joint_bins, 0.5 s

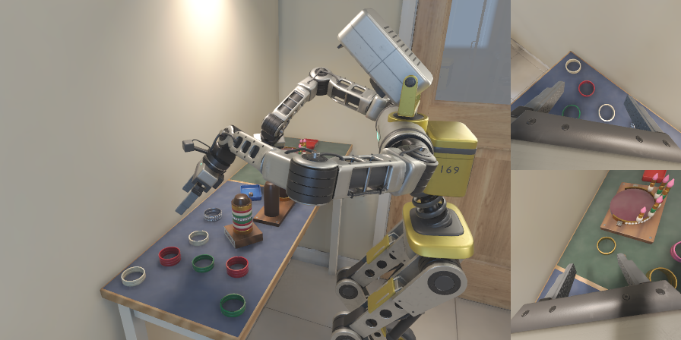R joints 111 25 -120 98 -103 97 135, 500 -222 122, 27 -61 -74, -91 -41 1, 76. L joints 106 49 -103 96 61 -71 -109, 600 279 185, 64 19 -74, 29 -96 0, 110. Torso joints 337. Base. Camera 190 1043 640, 24 -88 -41, -97 -25 -3

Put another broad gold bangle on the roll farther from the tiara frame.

109 157 108 126 99 105 129 176 128 128 128 128 128 128 128 255 128 128 128 128
